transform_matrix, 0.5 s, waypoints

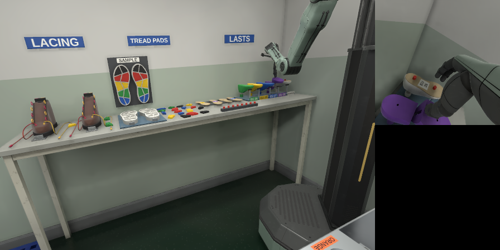R 197 -683 992, -5 -25 -97, -72 -67 20, 77, tips 19 8 148, 30 104 150, 8 104 150, -13 48 79. Base. Camera 292 1084 1111, 38 -87 -31, -92 -38 -7
matrix: 0.695 -0.718 -0.048 0.197 -0.705 -0.666 -0.246 -0.683 0.145 0.204 -0.968 0.992; gripper: 0.077; thumb: 0.019 0.008 0.148; index: 0.030 0.104 0.150; middle: 0.008 0.104 0.150; ring: -0.013 0.048 0.079
base: 0.000 0.000 0.000

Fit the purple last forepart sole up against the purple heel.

matrix: 0.694 -0.718 -0.048 0.206 -0.705 -0.666 -0.243 -0.695 0.143 0.203 -0.969 0.983; thumb: 0.020 0.008 0.149; ring: -0.013 0.049 0.079
